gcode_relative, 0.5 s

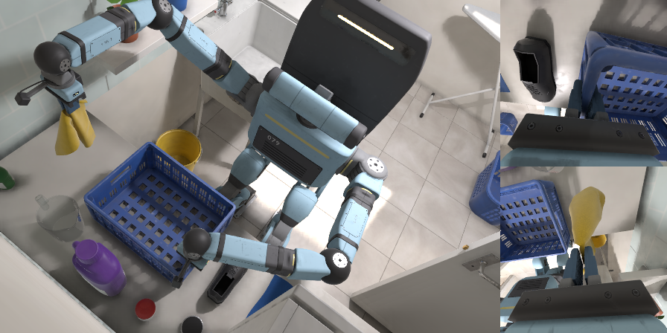R 607 -532 1271, -1 0 -100, 1 -100 0, 8. L 664 -22 1006, 0 0 -100, 0 -100 0, 10. Camera 935 116 2107, -52 -15 -84, -56 80 20

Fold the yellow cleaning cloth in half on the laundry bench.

T1 G91 G1 X21.2 Y-58.2 Z-59.6 A0.0 B0.0 C0.0 S0.0
T2 G91 G1 X0.0 Y0.0 Z0.0 A0.0 B0.0 C0.0 S0.0
